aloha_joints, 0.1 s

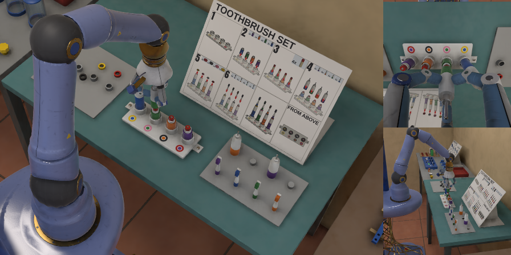R joints -29 17 -28 116 10 50 -64, 449 33 970, -1 0 -100, 51 86 0, 19, tips 0 -19 132, 15 9 132, -15 8 132. Torso joints 530. Base. Camera -285 -560 2186, 48 31 -82, 58 -81 4
[-0.503, 0.292, -0.482, 2.020, 0.175, 0.876, -1.116, 0.13, 0.000, -0.019, 0.132, 0.015, 0.009, 0.132, -0.015, 0.008, 0.132, 0.530, 0.000, 0.000, 0.000]

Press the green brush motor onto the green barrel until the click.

[-0.500, 0.296, -0.480, 2.026, 0.178, 0.866, -1.121, 0.03, 0.000, -0.004, 0.122, -0.005, -0.003, 0.115, 0.005, -0.003, 0.115, 0.530, 0.000, 0.000, 0.000]
